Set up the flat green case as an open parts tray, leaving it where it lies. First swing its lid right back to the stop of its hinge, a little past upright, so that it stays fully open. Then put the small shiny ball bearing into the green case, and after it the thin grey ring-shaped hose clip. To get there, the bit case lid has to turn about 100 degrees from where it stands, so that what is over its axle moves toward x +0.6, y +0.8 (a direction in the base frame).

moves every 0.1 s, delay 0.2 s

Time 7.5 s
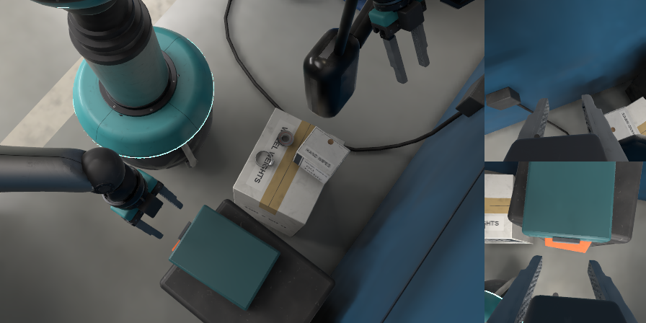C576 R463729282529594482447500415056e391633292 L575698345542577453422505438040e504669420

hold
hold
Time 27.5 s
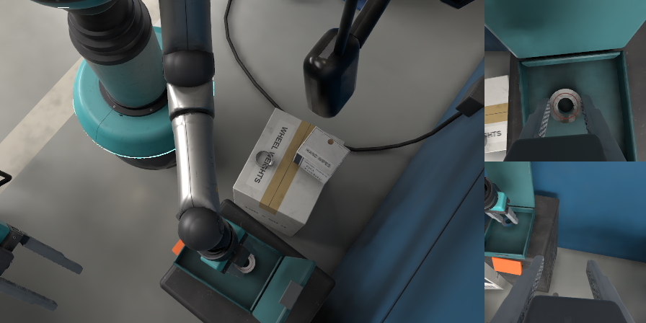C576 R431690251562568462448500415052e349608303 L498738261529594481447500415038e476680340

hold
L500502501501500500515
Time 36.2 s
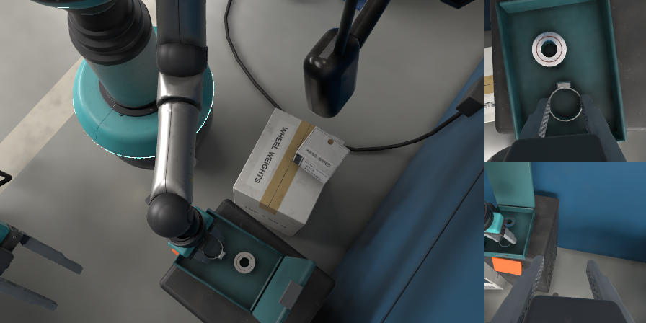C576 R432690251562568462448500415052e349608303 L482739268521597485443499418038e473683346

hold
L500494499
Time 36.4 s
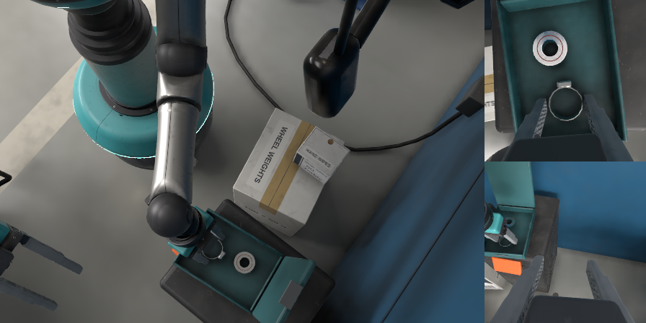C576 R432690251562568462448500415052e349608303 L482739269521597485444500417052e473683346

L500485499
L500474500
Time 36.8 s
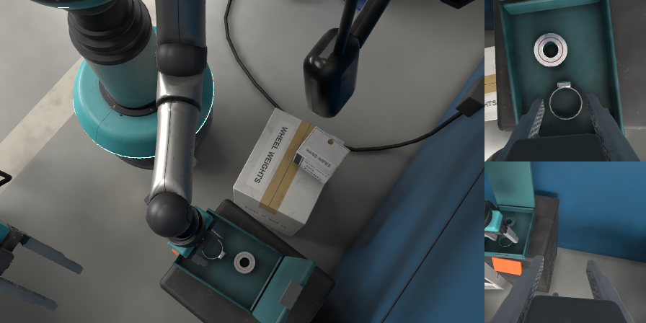C576 R432690251562568462448500415052e349608303 L482735269521597485444499417052e473683345

L503456505492501498500
L504458508488500498500
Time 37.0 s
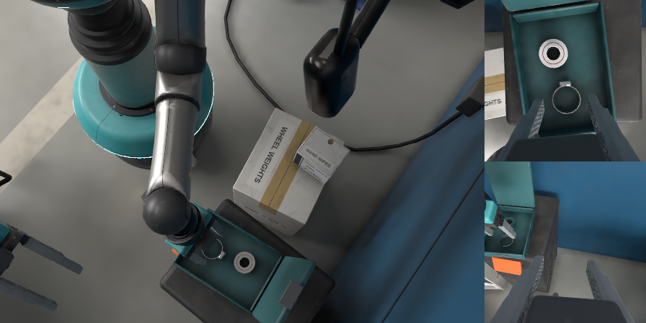C576 R432690251562568462448500415052e349608303 L482726269521596484444499417052e473683346

L505460509487500498500
L505467508489500498500
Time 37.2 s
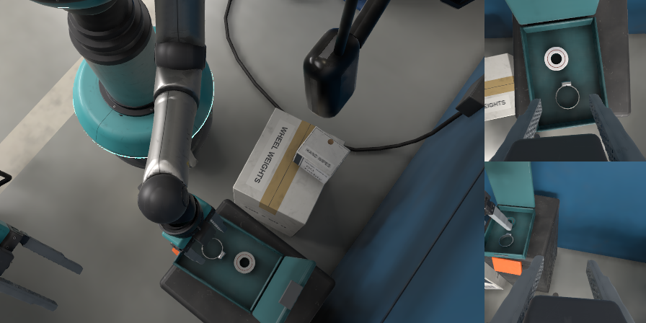C576 R432690251562568462448500415052e349608303 L483716270522595477443493418067e473684349

L503478505493500498500
L502488503496500499500
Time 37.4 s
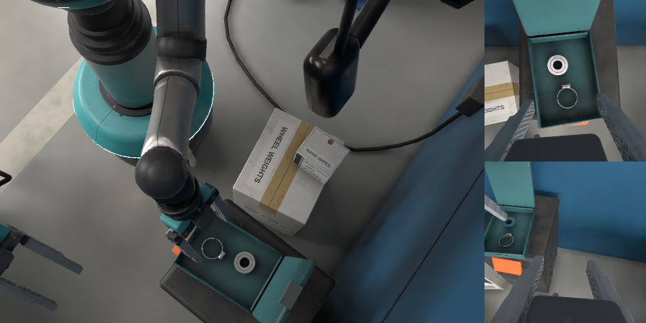C576 R432690251562568462448500415052e349608303 L484708272523592467443485419080e473686353

hold
hold
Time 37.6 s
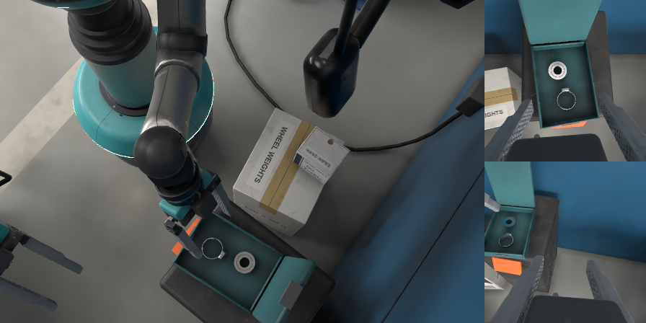C576 R432690251562568462448500415052e349608303 L485704273524590463443482420080e473686354

hold
hold
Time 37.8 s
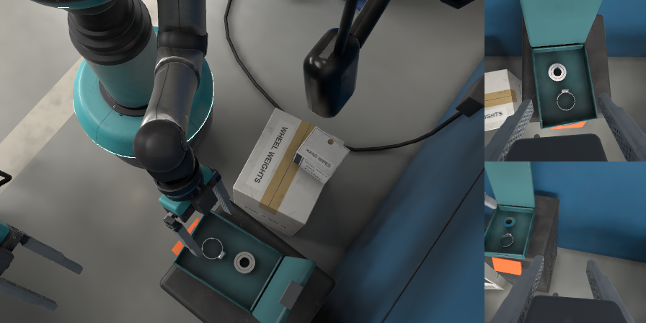C576 R432690251562568462448500415052e349608303 L485703274524590463443482420080e473686354

hold
hold
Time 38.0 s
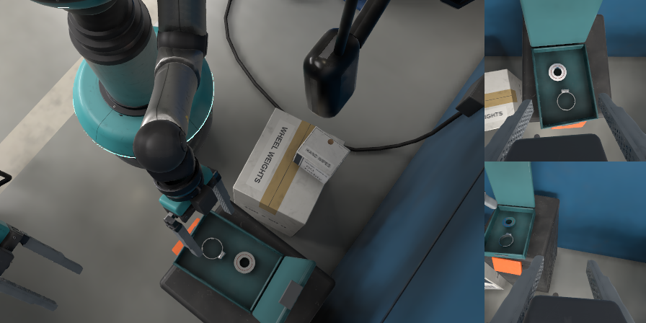C576 R432690251562568462448500415052e349608303 L485703274524590463443482420080e473686354

hold
hold
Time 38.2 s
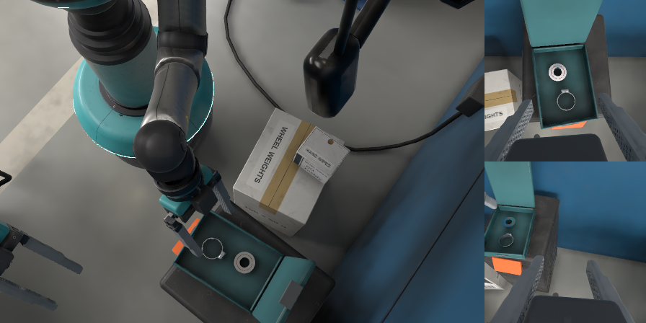C576 R432690251562568462448500415052e349608303 L485703274524590463443482420080e473686354

hold
hold
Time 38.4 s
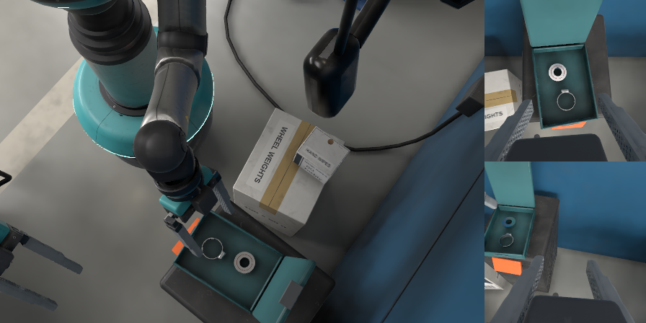C576 R432690251562568462448500415052e349608303 L485703274524590463443482420080e473686354

hold
hold
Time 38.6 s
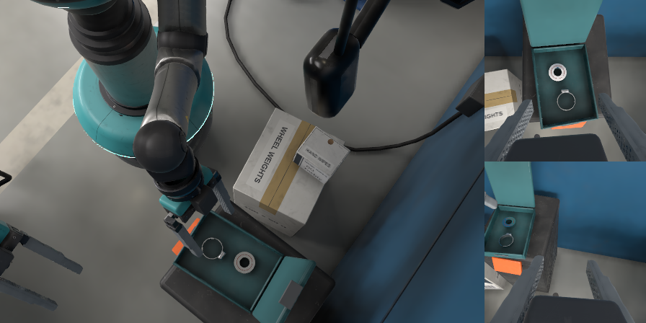C576 R432690251562568462448500415052e349608303 L485703274524590463443482420080e473686354

done
